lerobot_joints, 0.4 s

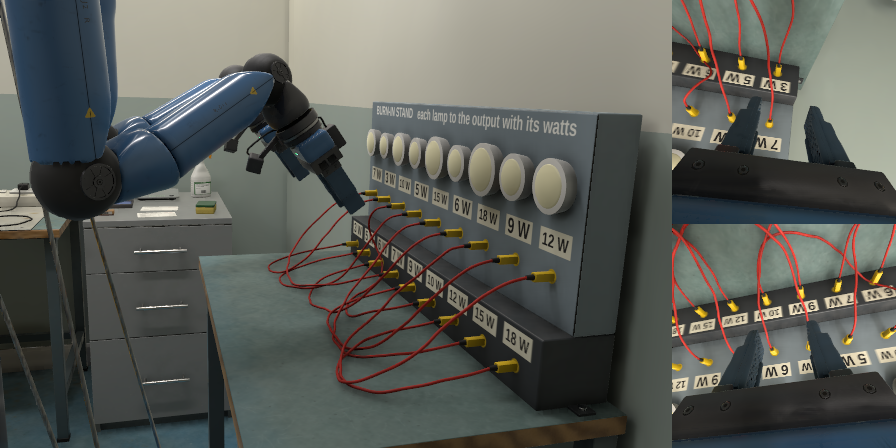R joints -35 -4 122 -19 -88 30, 467 -39 200, 59 0 -81, 0 100 0, 50. L joints 26 -8 126 15 -85 -23, 468 341 198, 59 0 -81, 0 100 0, 50. Torso joints 781. Base. Camera 186 -963 361, 27 94 -20, 96 -27 3
{"right_j1.pos": -34.6, "right_j2.pos": -3.6, "right_j3.pos": 122.3, "right_j4.pos": -19.4, "right_j5.pos": -87.9, "right_j6.pos": 30.2, "right_grip.pos": 53, "left_j1.pos": 26.0, "left_j2.pos": -7.9, "left_j3.pos": 126.2, "left_j4.pos": 15.1, "left_j5.pos": -85.0, "left_j6.pos": -22.7, "left_grip.pos": 53, "t1.pos": 781.1, "forward.pos": 0.0, "left.pos": 0.0, "turn_left.pos": 0.0}

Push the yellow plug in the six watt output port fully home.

{"right_j1.pos": -34.7, "right_j2.pos": -3.6, "right_j3.pos": 122.2, "right_j4.pos": -19.5, "right_j5.pos": -87.9, "right_j6.pos": 30.2, "right_grip.pos": 53, "left_j1.pos": 8.4, "left_j2.pos": -11.5, "left_j3.pos": 125.9, "left_j4.pos": 5.6, "left_j5.pos": -75.0, "left_j6.pos": -7.4, "left_grip.pos": 27, "t1.pos": 781.1, "forward.pos": -0.1, "left.pos": 0.0, "turn_left.pos": 0.0}
